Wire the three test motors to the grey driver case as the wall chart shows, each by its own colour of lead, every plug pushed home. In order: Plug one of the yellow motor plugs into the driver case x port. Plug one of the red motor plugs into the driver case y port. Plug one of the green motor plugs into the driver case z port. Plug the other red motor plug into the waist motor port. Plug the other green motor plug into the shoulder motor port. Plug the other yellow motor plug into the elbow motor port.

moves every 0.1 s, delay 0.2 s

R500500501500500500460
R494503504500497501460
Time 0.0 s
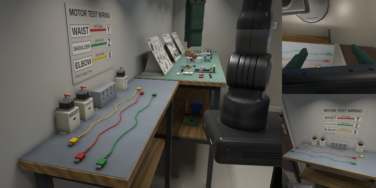C517 R529515376500600500490500400110e593433439

R485507508500493502460
R476512513500489502500
R467517517500487503460
R462521520500486504460
R460524521500485504466
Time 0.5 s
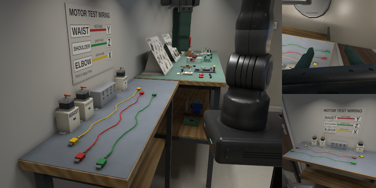C517 R521519380498600500503500400070e591433436

R459525522500484504500
R459525522499485504500
R460526521499485504500
R460527521499485504500
R460527521499485504500
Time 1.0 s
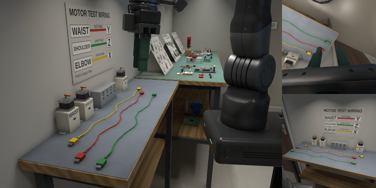C517 R499532391492600497531499405035e581433427

R460527521499485504500
R461528521499485503500
R461529520498485503500
R462529520498485504500
R462529520498485504500
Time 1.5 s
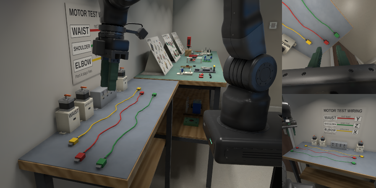C517 R477548402488599491556499417035e562437421

R463530520498485503500
R463531520498485503500
R466530518497485503500
R471529516497485503500
R479524512498487502500
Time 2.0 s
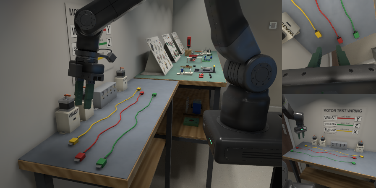C517 R456565413487598483578499437035e537446421

R487518507498489502500
R494511503498492502500
hold
hold
hold
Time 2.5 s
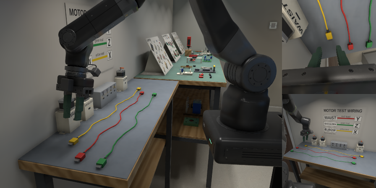C517 R447575417488596476589500454035e523455424

hold
hold
R502499501
hold
R501499500
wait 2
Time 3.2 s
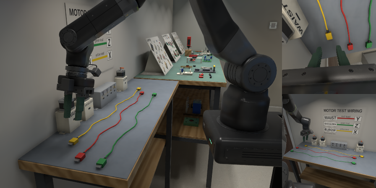C517 R448575417488596477589500454035e523455424

R502510502500497500500
R503522503500494500500
R501529502500492500500
R501530499500492500500
R500526497500494500500
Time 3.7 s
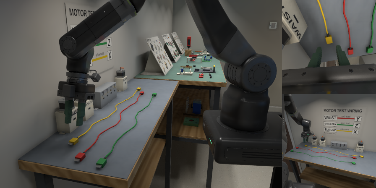C517 R448582418490597476591500459035e520458424

R500521496500495500500
R500514497
R500508498
R501502499500500501500
R501500500
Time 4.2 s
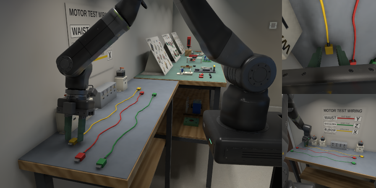C517 R447594416492597475595499468035e512465423

hold
hold
R501499500500500500465
hold
hold
hold
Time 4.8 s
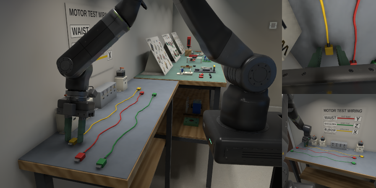C517 R447594416492597475595500468035e511466423

hold
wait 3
R508492501500505500500
R516483502500511500500
R525477508500514500500
R532477515500516500500
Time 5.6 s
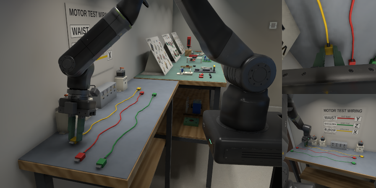C517 R449592416491597476593500463019e513464423

R535479523500517500500
R536481529500517500500
R535484533500517500500
R534487535500517500500
R532490537500517499500
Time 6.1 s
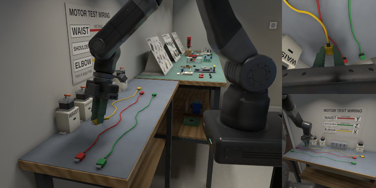C517 R467581428483596479577500436019e530450427

R531492539500517499500
R528494541501517500500
R526496542501517500500
R523498543500517500500
R520500545500517500500
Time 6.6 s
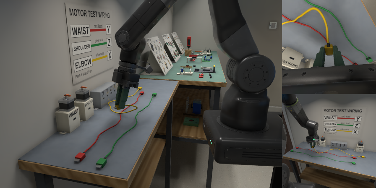C517 R483576449477596486552500415019e543443436

R515502547501517500500
R508504548501517500500
R499508548500517500500
R490511547500517500500
R479512541501517500500
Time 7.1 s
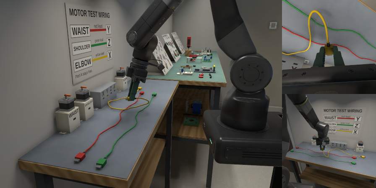C517 R491577474473596493522499403019e547442446

R470512534501517500500
R465511525501517500500
R466509518501517500500
R471505511501516501500
R477503507500514501500
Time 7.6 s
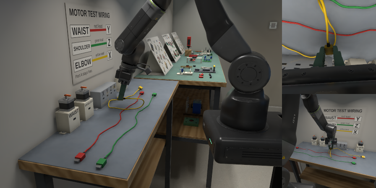C517 R477584494474596502490500401019e534451457

R486501504500509501500
R492500501500504501500
R497499500
hold
hold
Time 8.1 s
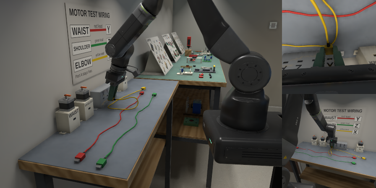C517 R467585497473596507472499404019e527455457

hold
hold
hold
R501499498
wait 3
R497499502
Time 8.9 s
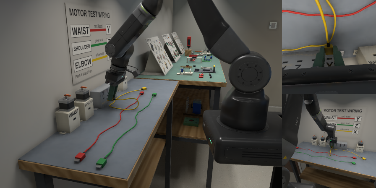C517 R467585496473596507472499404019e527455457

R493499504
R492500503
R494499502
R495499501
R495499501
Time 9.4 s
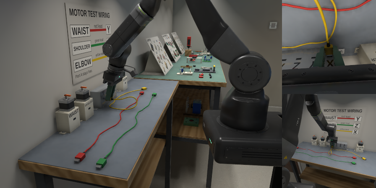C517 R464586498473596507472499404019e526456458

R494499501
R492499502
R491499502501500501500
R490499503
R491499502
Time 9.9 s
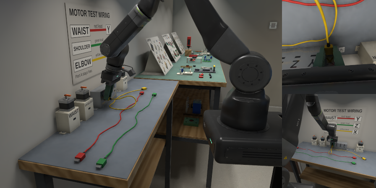C517 R463585498475597507472499404019e524458458

hold
hold
R498499500
R501499499
R502499499
hold
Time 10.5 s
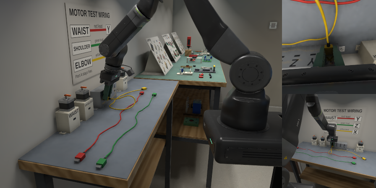C517 R462585499475597507472500404019e524458458

hold
hold
R502499499
hold
hold
R503499499500500500516
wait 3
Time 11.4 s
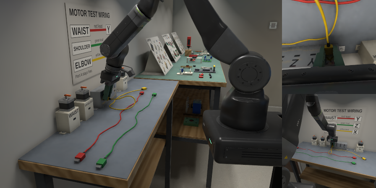C517 R462585499473596508472500404019e524457458

hold
hold
R500499499
hold
hold
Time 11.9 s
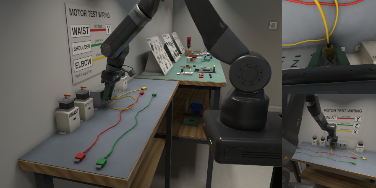C517 R462585499473596508472500404035e525457458

hold
hold
hold
R500500500
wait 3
R505493500500502500500
R510487502500505500500
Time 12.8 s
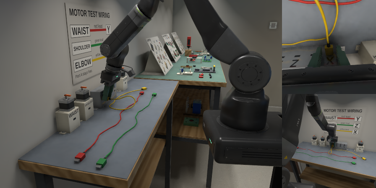C517 R462585499474596507472500404035e524458458

R516484508500511500500
R520484514500516500500
R523486519500518500500
R524489523500518500500
R524492525500518499500
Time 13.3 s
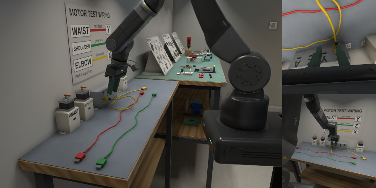C517 R469579503475596512455500411035e530453457

R523493526500519499500
R523495527500519500500
R523496527500518500500
R523498527500518500500
R522499528500519499500
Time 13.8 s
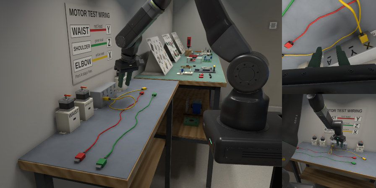C517 R482575518481596519427499432035e536451462

R522500528500519499500
R521501528501518500500
R521502527501518500500
R521503527500518500500
R519505525500518500500
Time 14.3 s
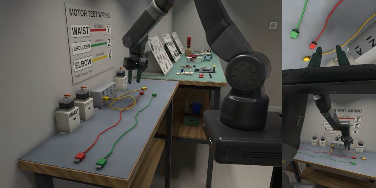C517 R493576534490597524408500462035e539452469

R516508521500518500500
R511509514500516500500
R507507508500513499500
R503504502501508499500
hold
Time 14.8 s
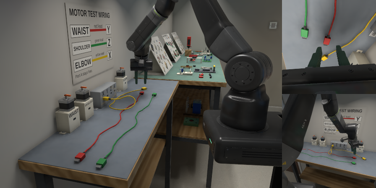C517 R501580545498597525400500493035e538456477

hold
hold
R501507500500505501500
R501516501500511501500
R502521502500514500500
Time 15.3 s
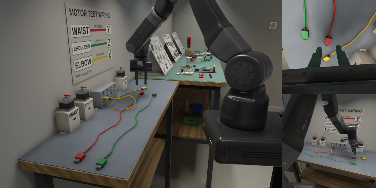C517 R502581546500597526400500499035e537457478

R502521503500514500500
R502519503500513500500
R502515503500510500500
R501510502500505500500
R501505501
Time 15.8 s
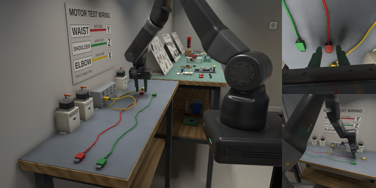C517 R502592548506597525403500524035e531464483

R501502500
R501500499
hold
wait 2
R501499499500500500465
hold
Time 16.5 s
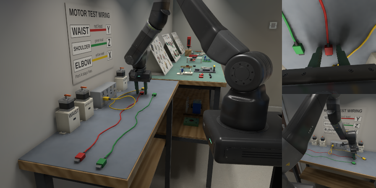C517 R502595548507597525403500526035e530467485

hold
hold
hold
hold
R505492497500495500500
R510485493500488500500
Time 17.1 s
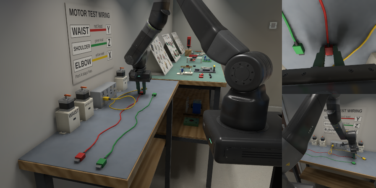C517 R502595548507597524403500526019e530467485

R514478487500484501500
R515475481500482501500
R514476474500481500500
R511478469500481499500
R507482465500481500500
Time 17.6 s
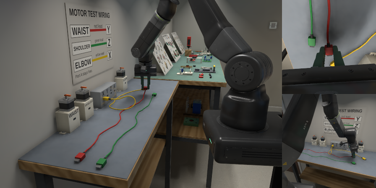C517 R508585542500597526400499500019e538458479

R503485463500481500500
R499489462500482500500
R494493461499481500500
R488497462499481500500
R482500465499481500500
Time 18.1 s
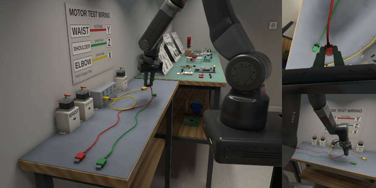C517 R510577523491597524406500465019e547447465

R476504470500481500500
R471507475500481500500
R467510483499481500500
R465511490499481500500
R463511496500481500500
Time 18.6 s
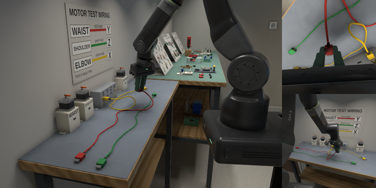C517 R497579506483597519425500433019e544446457

R463510500500481501500
R466508503500481501500
R470506505500481500500
R477504505500482500500
R483502504500485500500
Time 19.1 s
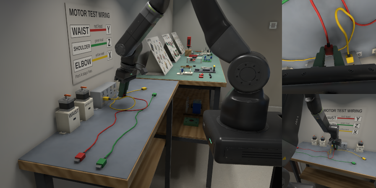C517 R477585506478597512454500411019e532453460

R489500503500490500500
R494499502
R498499500500499501500
hold
hold
